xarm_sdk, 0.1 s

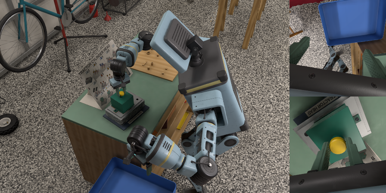R 524 -22 194, 0 1 -100, 81 58 1, 33. L 374 512 258, 0 0 -100, 70 -72 0, 110. Base. Camera 277 1221 1399, 6 -71 -70, -100 -5 -4
right.set_servo_cartesian([524.0, -22.4, 194.0, 179.6, -0.1, 125.6])
right.set_gripper_position(251)
left.set_servo_cartesian([374.1, 511.8, 257.7, -180.0, 0.0, 44.3])
left.set_gripper_position(850)
base.move(0.0, 0.0, 0.0)

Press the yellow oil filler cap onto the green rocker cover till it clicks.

right.set_servo_cartesian([524.5, -23.2, 196.5, 180.0, -0.1, 125.6])
right.set_gripper_position(175)
left.set_servo_cartesian([374.1, 511.5, 257.4, -179.9, 0.1, 44.3])
